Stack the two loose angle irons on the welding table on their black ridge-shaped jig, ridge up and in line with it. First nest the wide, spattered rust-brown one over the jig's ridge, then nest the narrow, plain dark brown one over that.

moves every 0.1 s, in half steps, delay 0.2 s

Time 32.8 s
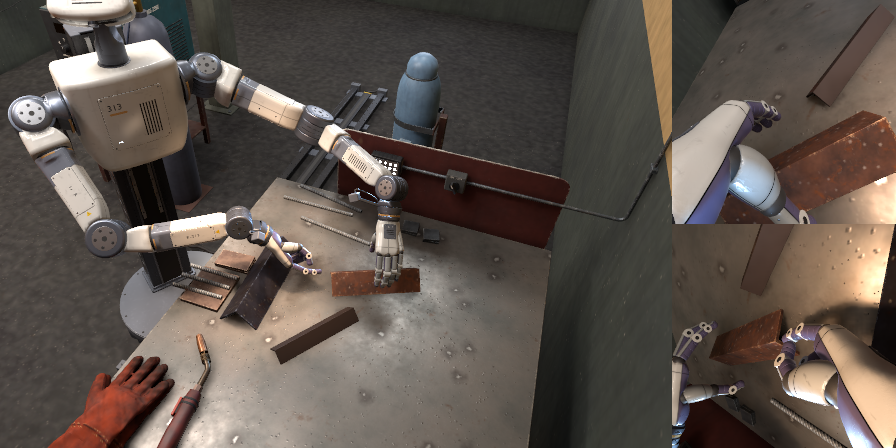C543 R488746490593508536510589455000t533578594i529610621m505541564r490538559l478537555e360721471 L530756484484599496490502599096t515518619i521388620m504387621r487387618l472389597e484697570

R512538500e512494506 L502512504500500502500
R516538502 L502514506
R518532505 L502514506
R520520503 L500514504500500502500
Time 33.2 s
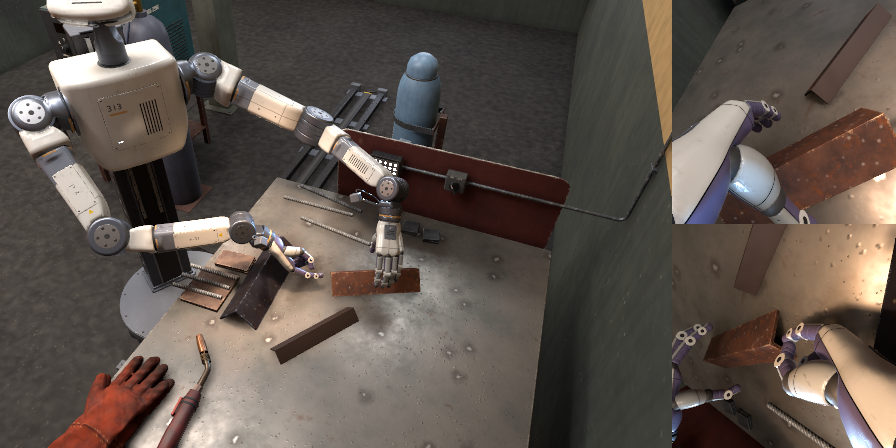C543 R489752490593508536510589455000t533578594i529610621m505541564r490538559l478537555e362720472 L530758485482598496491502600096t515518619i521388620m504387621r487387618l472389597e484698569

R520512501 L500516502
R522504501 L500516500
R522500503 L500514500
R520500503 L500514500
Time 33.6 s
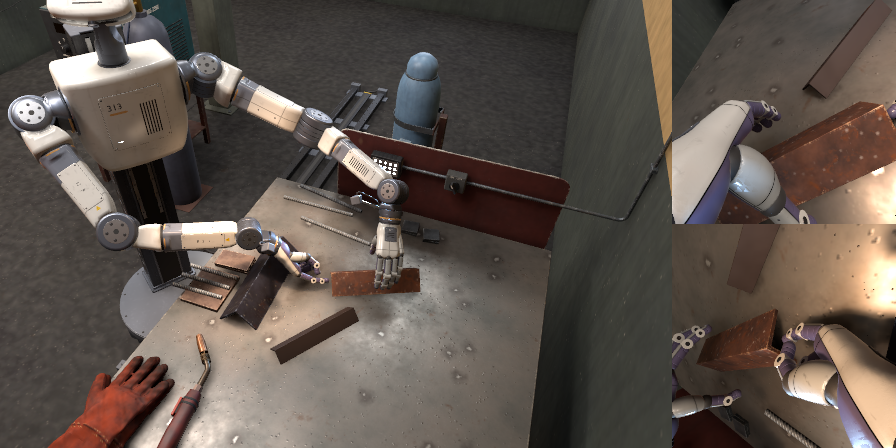C543 R493756491593508537510589455000t533578594i529610621m505541564r490538559l478537555e366719476 L530760486481598496490502600096t515518619i521388620m504387621r487387618l472389597e483699568

R520500503 L500514500
R514500500 L500514500
R510500500 L500514500
R504498500 L500516500
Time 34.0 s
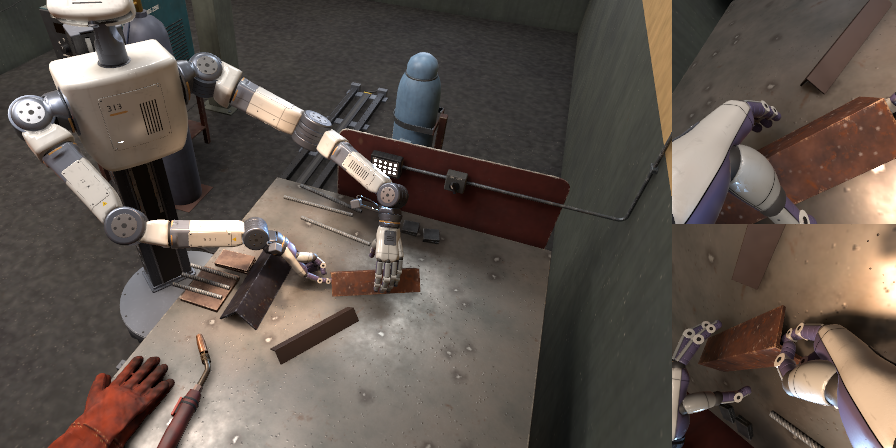C543 R498757492593508536510589455000t533578594i529610621m505541564r490538559l478537555e370717479 L530764486481598496490502600096t515518619i521388620m504387621r487387618l472389597e482700567

R502492500 L500516500
R502484500 L500514500
R502478500 L500510500
R502476500502500498500e500490488 L500508500
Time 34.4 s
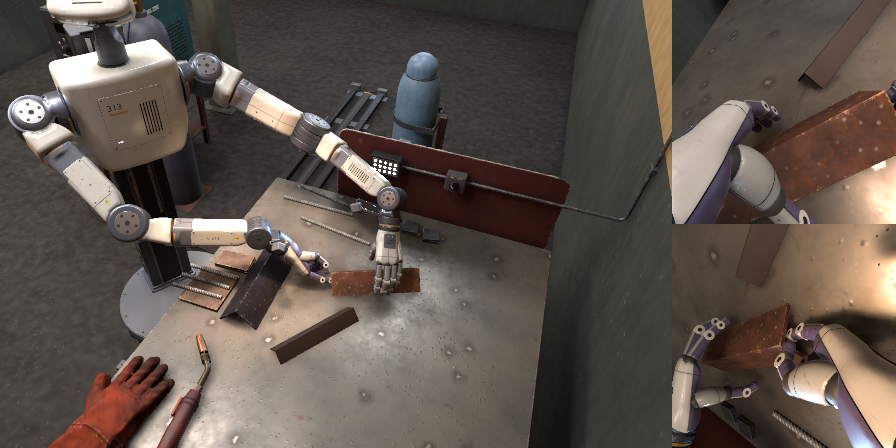C543 R499756492593508536510589455000t533578594i529610621m505541564r490538559l478537555e372716479 L530767486481598496490502600096t515518619i521388620m504387621r487387618l472389597e481701565

R502474498502500496500
R504474498500500494500
R504472500500498494500i503496502 L500500500
R502470504500498494500i503491504
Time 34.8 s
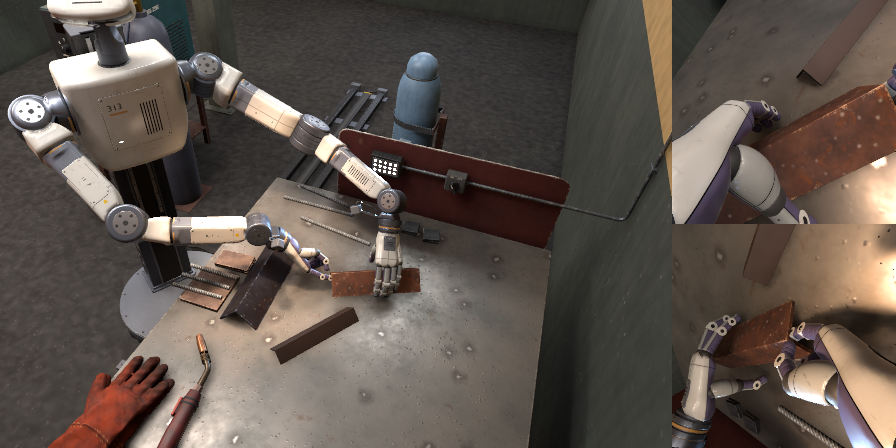C543 R499752491593507536510589456000t533578594i527615619m505541564r490538559l478537555e371715478 L530769486481598496490502600096t515518619i521388620m504387621r487387618l472389597e481701564

R502470502500500492500i503489505e500490486
R504474502i503488506e500486484
R502476500498498494500i504487505e502488486
R502482502e500494492
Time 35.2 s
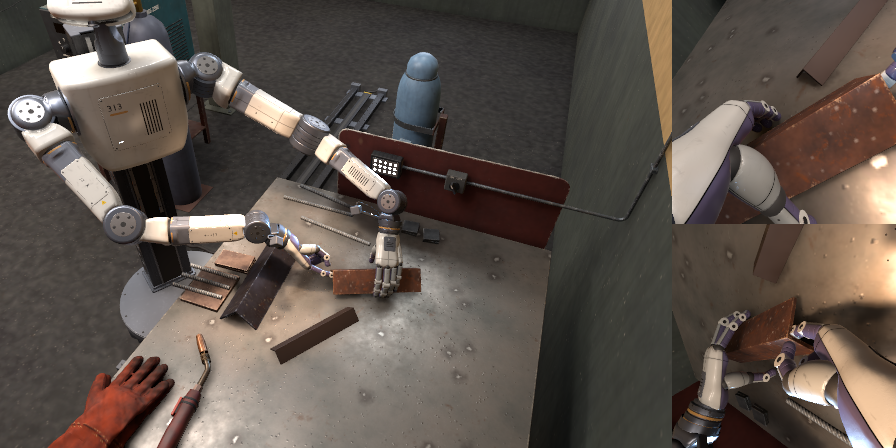C543 R500747491593503536513590458000t533578594i527618618m505541564r490538559l478537555e371714476 L530769486481598496490502600096t515518619i521388620m504387621r487387618l472389597e481701563

R502486500498500496500i504486505e500496496
hold
R500494500i503487505
Ri502488504
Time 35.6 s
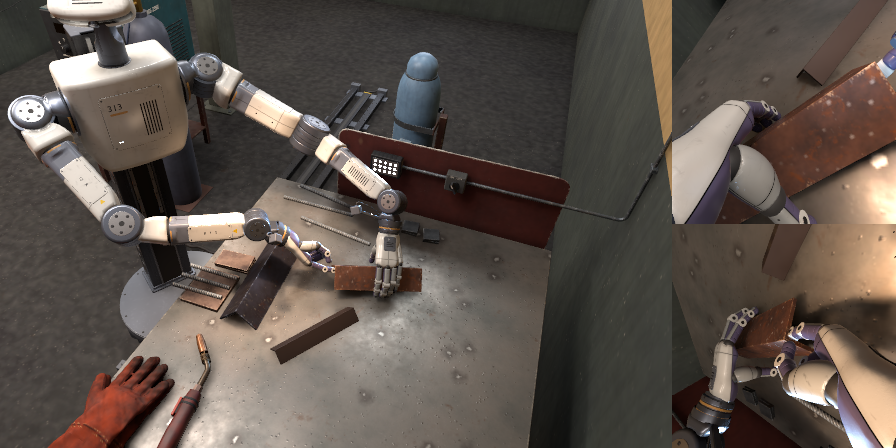C543 R500744491593501536516589458000t533578594i529614620m505541564r490538559l478537555e371713474 L530769486481598496490502600096t515518619i521388620m504387621r487387618l472389597e481702564

hold
Lt500496502i500505503m500505503r500505503l500506505
Ri501489503 Lt500490505i500511505m500511504r500511504l500510507
Ri501488503 Lt500490505i500511505m500512504l500510507
Lt500490503i499500500m500511501r500510502l500509505
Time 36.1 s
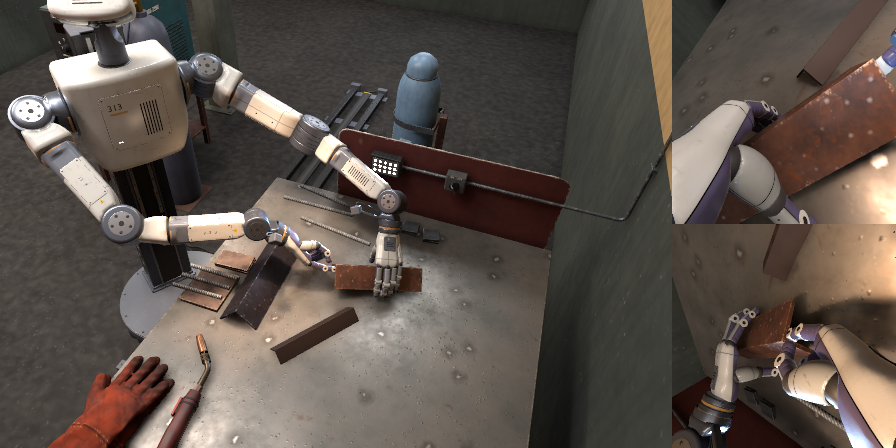C543 R500744491593500536516589458000t533578594i530612621m505541564r490538559l478537555e371713474 L530769486481598496490502600096t515518619i521388620m504387622r488387618l472389598e481701564

Ri502487503 L498500504t500490501i500498499m500512500r500513500l500508504
Lt500489501m500511500r500501500l501508504
Ri502488503 Lt500488500m500498500r500498500l500498499
Ri502488503 Lt500493501i500504501m500501500r500503501l500499499
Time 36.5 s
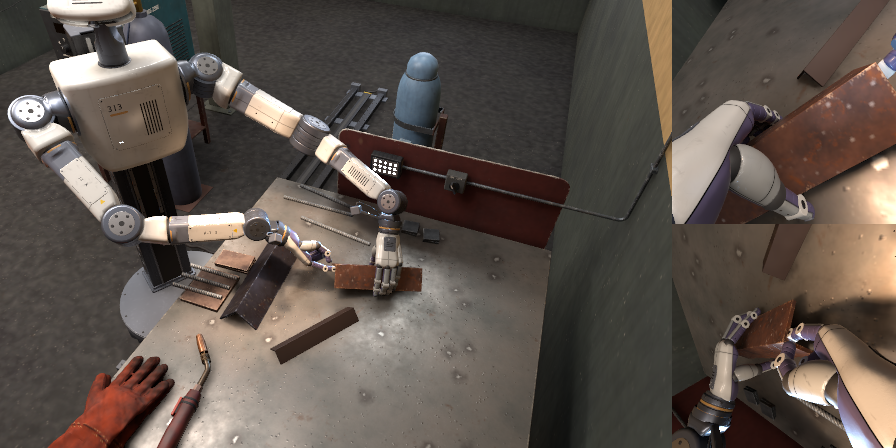C543 R500744491593500536516590458000t533578594i528610621m505541564r490538559l478537555e371713474 L530769485481598496490502600094t515505624i521392623m504402625r487399621l472402606e481701564

Lt500478501i500512504m500507500r500504501
Lt500466498i499520505m500516499r500506501
Lt501459496i499521504m500516499r501507501l500496498
Ri502488504 Lt501458495i499522505m500515499
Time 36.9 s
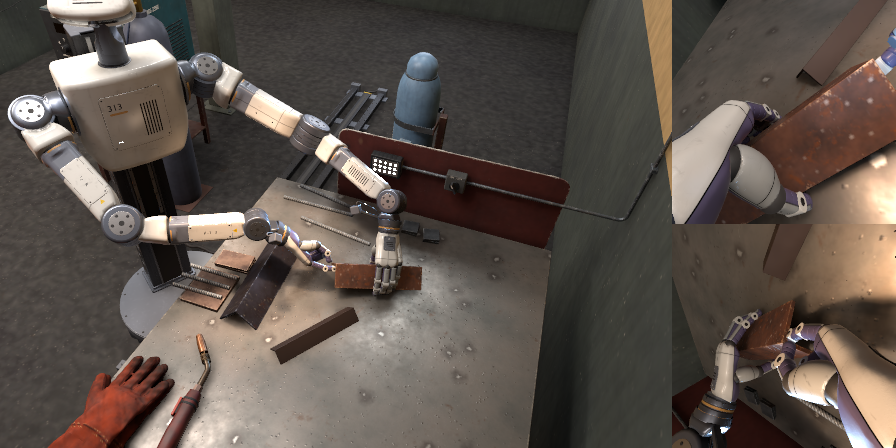C543 R500744491593500536516589458000t533578594i529609621m505541564r490538559l478537555e371713474 L530769486481598496491502600085t516499625i521394623m504403625r487399621l472402605e481702564

L498498500
Ri501489504 Lt500459494m501515499r500507501l500496498
Li500524505
hold
Ri501489503 Ll500502501
hold
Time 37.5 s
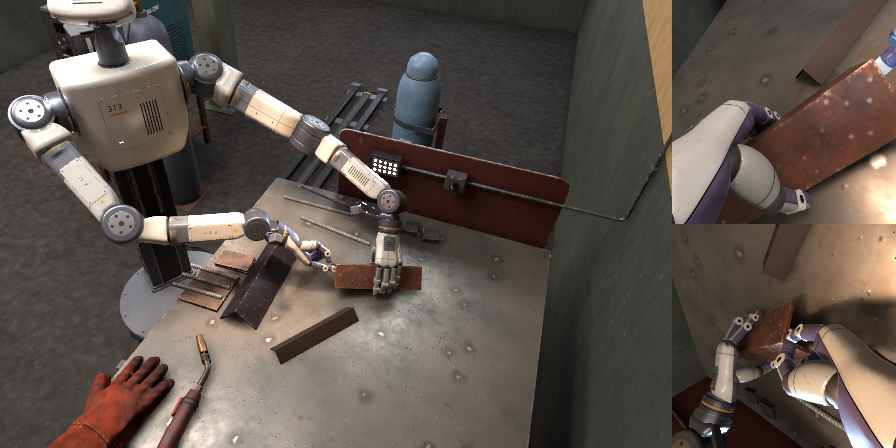C543 R500744491593500536516589458000t533578594i529610622m505541564r490538559l478537555e371713474 L530769486481598496490502600083t516497625i520394624m504405625r487400621l472395602e481702564

hold
Li500523505r501507501l500499499
hold
hold
Ri501489503 Lt500459495l500498499
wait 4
L498496500502500496500
L498494500502500494500
L498490500502500492500
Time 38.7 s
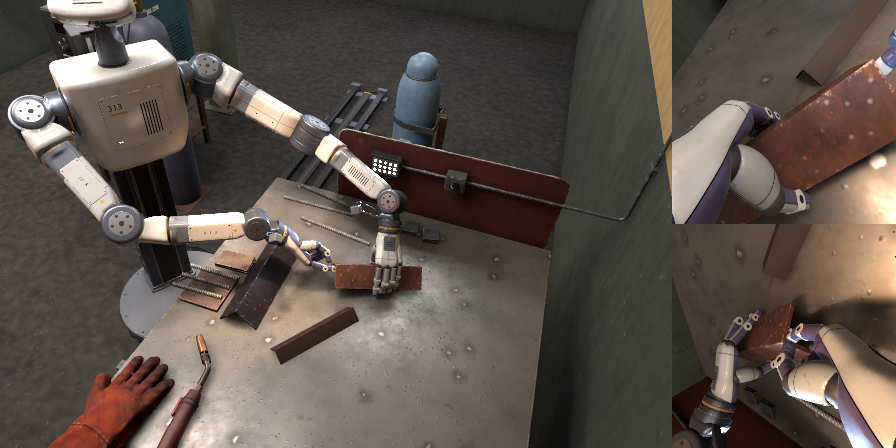C543 R500744491593500536516589458000t533578594i529610621m505541564r490538559l478537555e371713474 L530769486481598496490502600084t516498625i521394624m504405625r487400621l472395601e481702564

L498486500500500490500
L498482500500500488500t499458495i500522505
L496476500500500486500
L496472498500500486500
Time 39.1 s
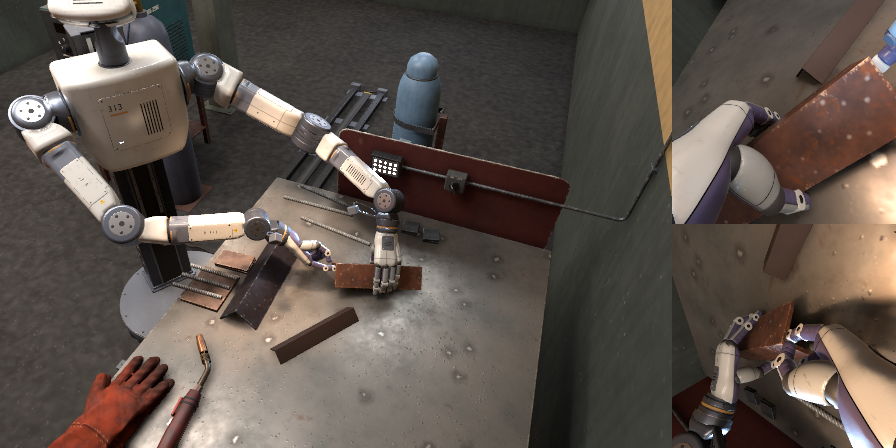C543 R501744491593500536516589458000t533578594i529608622m505541564r490538559l478537555e371713474 L530769486485599497490502600084t515498625i521394624m504405625r487400621l472395601e481702567

Ri500494501 L496472498500500486500
L498472496498500488500
hold
Ri500499500 L500478496498500494500
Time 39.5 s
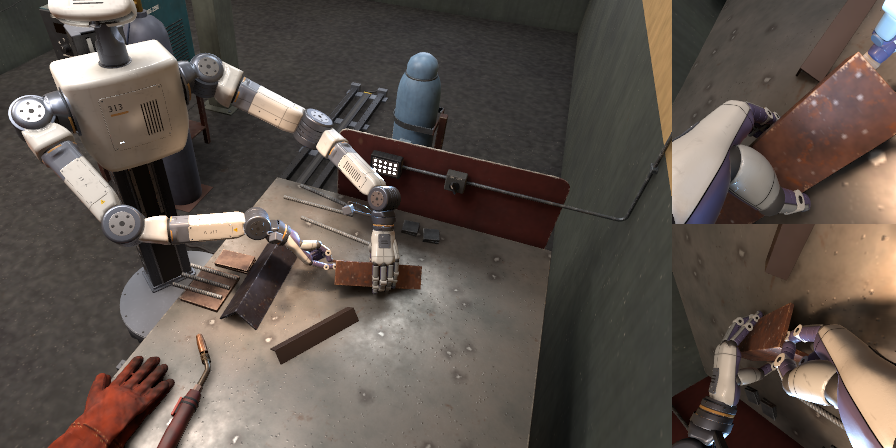C543 R501743491593500536516589458000t533578594i530603623m505541564r490538559l478537555e371713474 L530767487493600499490500600085t514499625i520394624m504404625r487399622l472395601e483701572

Ri500501500
Ri500502500 L500472498t501458495i501521505r501507501
Ri500502500 Le506488508
Ri500501500
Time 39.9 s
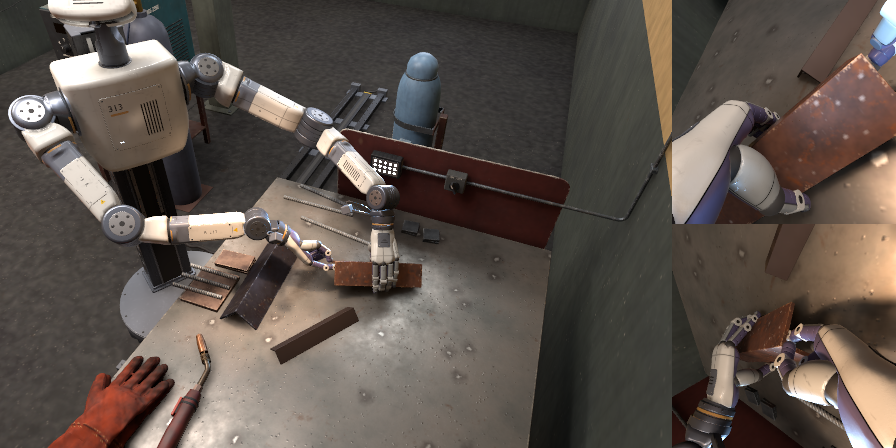C543 R501743491593500536516589458000t533578594i529605622m505541564r490538559l478537555e371713474 L530766486495600499490501600085t514499625i520394624m504404625r487399622l472395601e483701574

Ri500501500
hold
Ri500501500
L498484500
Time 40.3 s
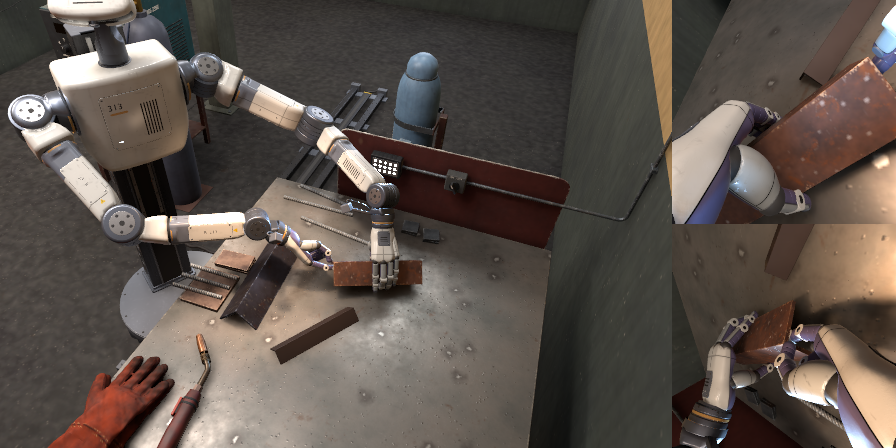C543 R501743491593500536516589458000t533578594i528608622m505541564r490538559l478537555e371712474 L530764486495600498490501600085t515499625i521394624m504404625r488399621l472395601e483700574

Ri501501499 L498480502
hold
hold
hold
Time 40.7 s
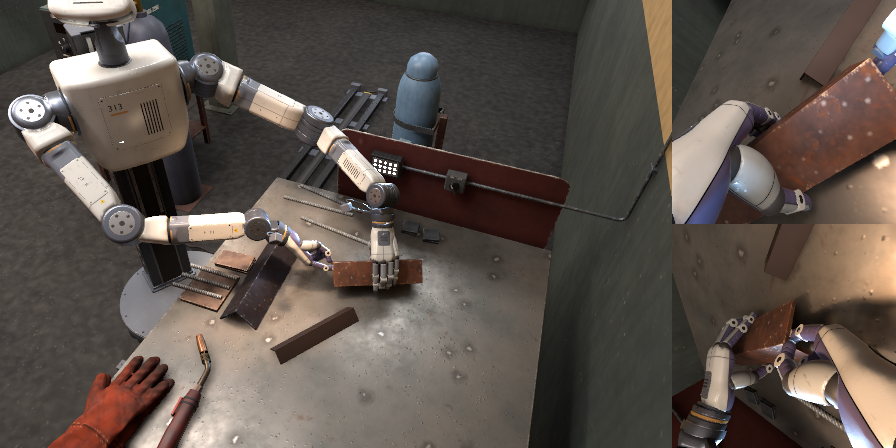C543 R501744491593500536516589458000t533578594i528609622m505541564r490538559l478537555e371713474 L530764486495600498490501600085t515499625i521394624m504404625r488399621l472395601e483700574

R494496500 L498484500
R488496500 L498480500
R480498499 L498476500t500457494i501520504m500516499r500507501
R476500499 L498472502
R470500499 L496468500
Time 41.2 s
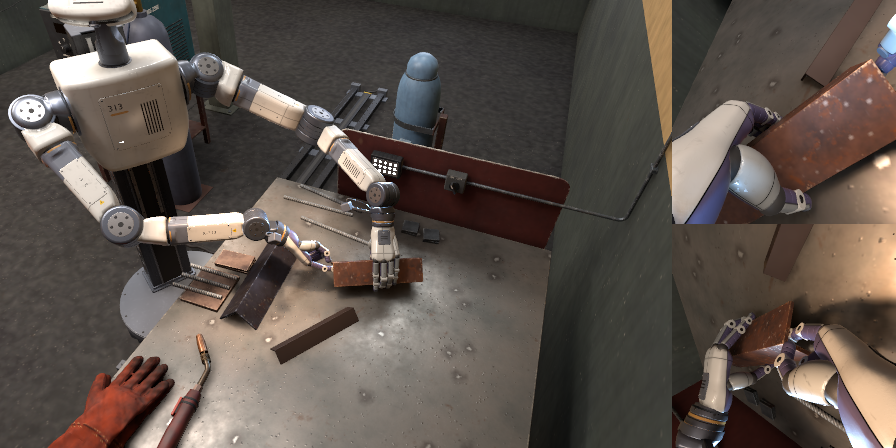C543 R500744491593500536516589458000t533578594i529609621m505541564r490538559l478537555e370713473 L530763486496600499490501600085t515499625i521394624m504405625r488399621l472395601e483699575

R466500501 L498462500498500498500
R464492501 L498458500t501459495i500518504r500508501
R464482499 L498454502
R462470497 L498450502
